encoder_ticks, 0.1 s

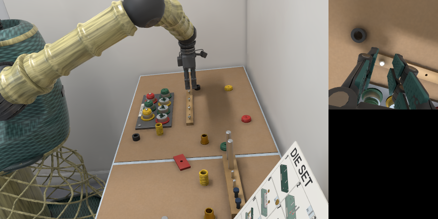R joints 116 12 55 94 -62 -62 79, 738 82 64, -1 0 -100, -21 -98 0, 29. Torso joints 533. Base. Camera 447 -1187 676, 10 87 -49, 97 -19 -13
3373,2186,2669,3120,1339,1346,2947,29,533,0,0,2048

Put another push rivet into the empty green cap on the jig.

3366,2184,2666,3110,1331,1349,2942,29,532,0,0,2048
